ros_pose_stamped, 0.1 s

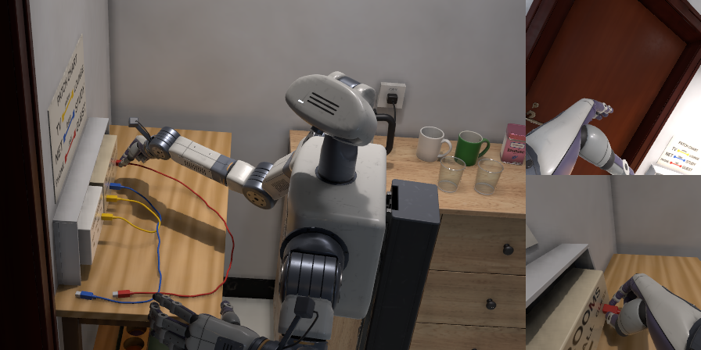R 657 -630 93, 66 8 -75, 9 -100 -2, 2, tips 14 36 123, 15 61 125, 7 45 62, -10 43 56, -22 41 51. L 248 392 535, 53 -82 -24, -84 -45 -32, 96, tips 15 12 123, 21 -106 124, 4 -106 125, -13 -107 122, -28 -104 102. Camera 80 1331 1421, 7 -83 -55, -99 -13 8
right_pose: {position: {x: 0.6566, y: -0.6299, z: 0.0934}, orientation: {x: -0.935, y: -0.040, z: -0.353, w: 0.026}}
right_gripper: {position: 0.0018}
right_thumb: {thumb_x: 0.0135, thumb_y: 0.0361, thumb_z: 0.1234}
right_index: {index_x: 0.0155, index_y: 0.0607, index_z: 0.1253}
right_middle: {middle_x: 0.0070, middle_y: 0.0450, middle_z: 0.0623}
right_ring: {ring_x: -0.0100, ring_y: 0.0433, ring_z: 0.0561}
right_little: {little_x: -0.0219, little_y: 0.0415, little_z: 0.0510}
left_pose: {position: {x: 0.2480, y: 0.3921, z: 0.5353}, orientation: {x: 0.619, y: -0.486, z: 0.584, w: 0.201}}
left_gripper: {position: 0.0960}
left_thumb: {thumb_x: 0.0150, thumb_y: 0.0120, thumb_z: 0.1231}
left_index: {index_x: 0.0211, index_y: -0.1057, index_z: 0.1242}
left_middle: {middle_x: 0.0040, middle_y: -0.1062, middle_z: 0.1253}
left_ring: {ring_x: -0.0126, ring_y: -0.1069, ring_z: 0.1215}
left_little: {little_x: -0.0282, little_y: -0.1044, little_z: 0.1022}

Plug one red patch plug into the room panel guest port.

right_pose: {position: {x: 0.6564, y: -0.6294, z: 0.0944}, orientation: {x: -0.934, y: -0.041, z: -0.353, w: 0.027}}
right_gripper: {position: 0.0060}
right_thumb: {thumb_x: 0.0135, thumb_y: 0.0321, thumb_z: 0.1234}
right_index: {index_x: 0.0154, index_y: 0.0648, index_z: 0.1253}
right_middle: {middle_x: 0.0069, middle_y: 0.0451, middle_z: 0.0622}
right_ring: {ring_x: -0.0101, ring_y: 0.0435, ring_z: 0.0558}
right_little: {little_x: -0.0214, little_y: 0.0410, little_z: 0.0514}
left_pose: {position: {x: 0.2490, y: 0.3921, z: 0.5350}, orientation: {x: 0.619, y: -0.485, z: 0.584, w: 0.201}}
left_index: {index_x: 0.0211, index_y: -0.1056, index_z: 0.1242}
